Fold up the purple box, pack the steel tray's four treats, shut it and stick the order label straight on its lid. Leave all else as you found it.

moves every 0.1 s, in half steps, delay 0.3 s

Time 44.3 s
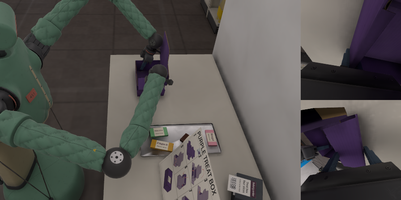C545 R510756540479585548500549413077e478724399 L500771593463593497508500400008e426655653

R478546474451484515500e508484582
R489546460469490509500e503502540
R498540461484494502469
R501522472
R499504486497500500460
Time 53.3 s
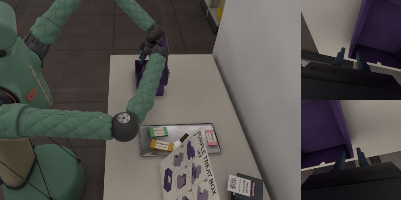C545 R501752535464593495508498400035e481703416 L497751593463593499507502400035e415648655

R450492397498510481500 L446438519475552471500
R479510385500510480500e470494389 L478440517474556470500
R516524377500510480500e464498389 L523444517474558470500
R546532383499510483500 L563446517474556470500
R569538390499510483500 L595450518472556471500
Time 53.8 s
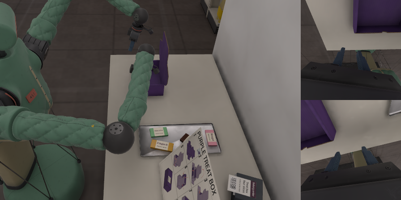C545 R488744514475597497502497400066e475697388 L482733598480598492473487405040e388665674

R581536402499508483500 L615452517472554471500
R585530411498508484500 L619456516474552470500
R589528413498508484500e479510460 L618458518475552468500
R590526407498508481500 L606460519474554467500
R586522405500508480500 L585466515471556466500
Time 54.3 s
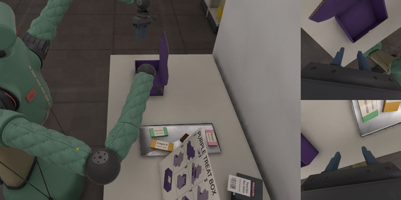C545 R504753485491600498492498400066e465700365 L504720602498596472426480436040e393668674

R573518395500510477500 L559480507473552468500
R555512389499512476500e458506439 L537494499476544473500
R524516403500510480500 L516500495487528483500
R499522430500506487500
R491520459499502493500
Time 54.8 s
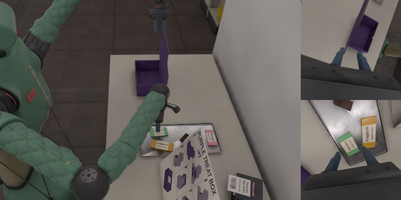C545 R526760458509600497483499401066e455702349 L528713606504585448401495484040e404671671

hold
R497500500
hold
hold
R498514497
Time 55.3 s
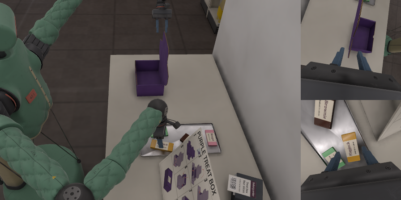C545 R527764445517598497480500402066e449704341 L529713606504583444400500492040e404672671

R499534496500502500500
R499542496
R499536498e509520508
R497524500e507512509 Le514494495
R497514500
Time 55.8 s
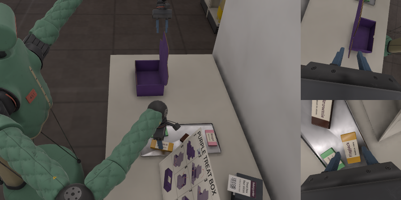C545 R528770445517599496479500402066e449707341 L529713606504583444400500492040e404672671

hold
R499496498500500500497
hold
L498496497
R499498498500500500497
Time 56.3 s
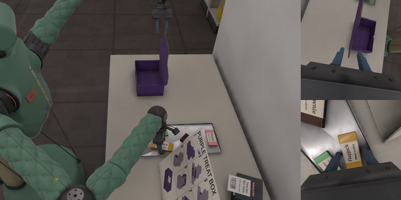C545 R528775445517598496479500402066e449708341 L529713606504583444400500492040e404672671

hold
R499496498500500500497
hold
R496498498500500500497
R496498498
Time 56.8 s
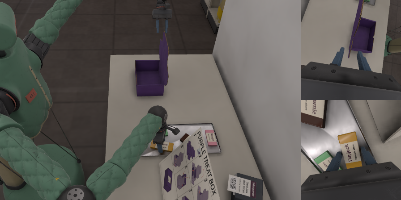C545 R528775445517599496479500402057e449708342 L530713606504583444400500492040e404672671

R499498498502500499497
hold
R499498498500500500497
hold
R497496500500500500497
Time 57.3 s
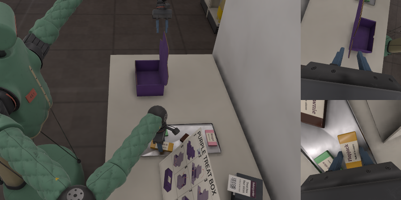C545 R528775445517599497479500402051e449709341 L529713606504583444400500492040e404672671

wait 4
R498496497
R498494497
hold
hold
hold
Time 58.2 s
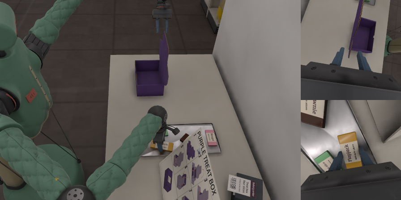C545 R527775445517599496479500402050e449709341 L530713606504583444400500492040e404672671

R496466508
R492438526
R486442567499498498500e538474549
R477466604500496500500e556482575
R474476626500494500500e563494588
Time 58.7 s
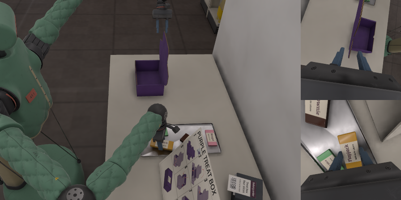C545 R527768448517599496479500402050e450706343 L530713606504583444400500492040e404672671

R473478628500494500500e561498592
R473476622500494500500e558492597
R472472620500492500500e552490596
R472464623502492499500e550488603
R472460623502492499500e546488608
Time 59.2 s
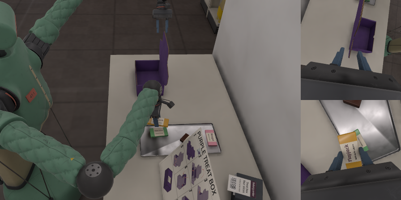C545 R521761480517598496483499401050e465701364 L530714606504583444400500492040e404672671

R475458618500492500500e539482606
R475454618500492500500e535480610
R477450617502492499500e529480609
R478448616502492499500e524480613
R481450616500492500500e521486618
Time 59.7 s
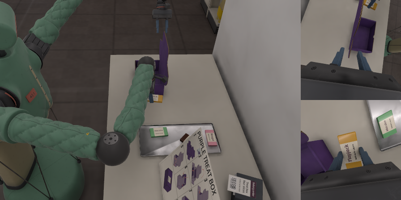C545 R514751513517598498491499400050e476695391 L530713606504583444400500492040e404671671

R483456622500490500500e517490626
R489470623502490499500e511496625
R490486624502488499500e507502629
R493510622502488499500e503518627
R499530612502488499500e499530622
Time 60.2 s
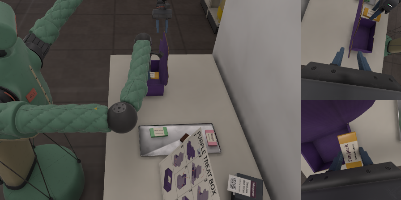C545 R510740546517598499499499400050e480689422 L529713606504583444400500492040e404671671

R500542588e496534599
R501542560502496499500e495530572
R499526528e498526542
R499506506
R499496496
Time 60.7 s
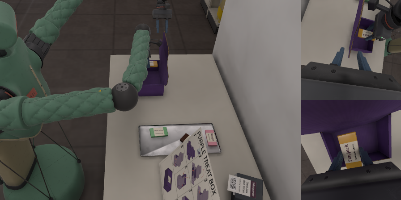C545 R510748574517598501508499400050e480693448 L530713606504583444400500492040e405671671

hold
R499504498
R504532499
R509562498
R509574495e502548516
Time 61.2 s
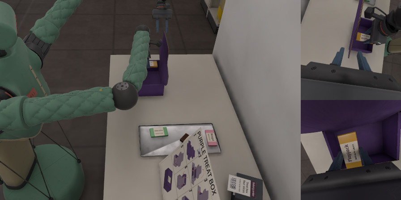C545 R510750575518598501508500400050e480694449 L529713606504583444400500492040e404671671

R505568496e501544514
R500558497e500542513
R497544500e499536516
R497532500
R498524497500500500510
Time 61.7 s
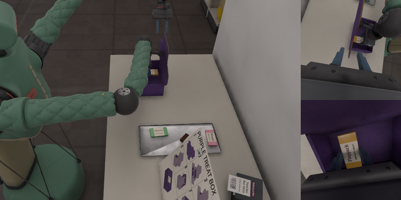C545 R512767575517598501508500400050e481702449 L530713606504583444400500492040e404671671

R498514497
R499500498
hold
hold
hold
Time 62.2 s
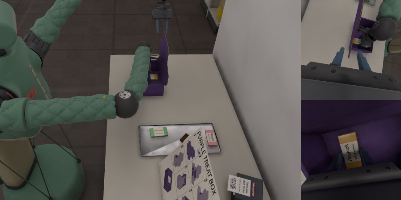C545 R512775575517598501508500400060e481708450 L530713606504583444400500492040e404671671

R494452499
R491408495e498462507
R492388476e499446488
R495400451500500500509e501456462
R504426414e504472431
R510460386e505492405
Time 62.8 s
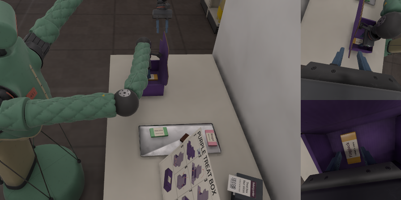C545 R511762574518598501508500400060e481699447 L530714606504583444400500492040e404671671

R513482371500498500500e501502388
R514496368e497508388
R514506368498498501500e493516389
R512512369e487520389
R512518372498498501500e482522392
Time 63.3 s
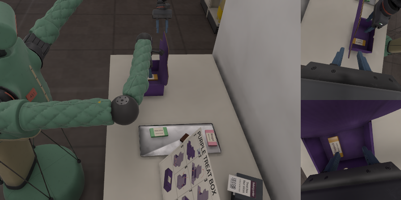C545 R513749547518598502509500400069e481694418 L530713606504583444400500492040e404671671

R514522375e477524396
R514524375500498500500e474526401
R515526372e468524401
R516522371500498500500e464520404
R517516372500496500500e460520409
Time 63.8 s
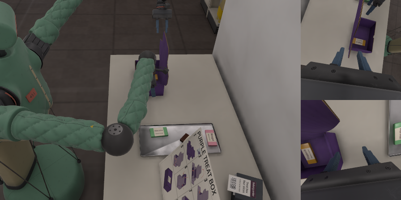C545 R518754513518598502511500401069e474698386 L529713606504583444400500492040e404671671

R517512372e456518410
R515510379498498501500e457516422
R511518403e465522439
R508526433e477526460
R504518466500500500500e491512485
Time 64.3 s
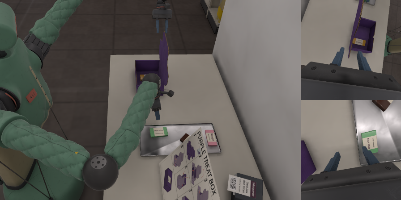C545 R522760478518598502513500401069e461701358 L529713606504583444400500492040e404672671

R500506490e501508502
hold
hold
R498518497
R496538495
